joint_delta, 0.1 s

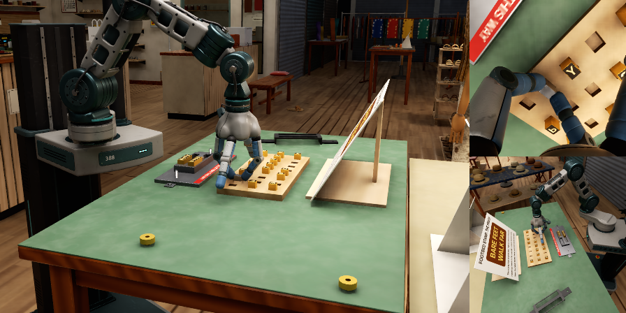R joints 29 -58 26 103 -3 51 6, 546 119 34, -1 3 -100, 91 42 0, 15, tips 0 -17 157, 123 0 139, 0 17 158, -124 0 138. Torso joints 577. Base. Camera 1358 -717 400, -68 69 -27, 71 70 0

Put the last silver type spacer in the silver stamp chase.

R500500489500499511500496t500501499i494500505m500497498r505500504 B500500500
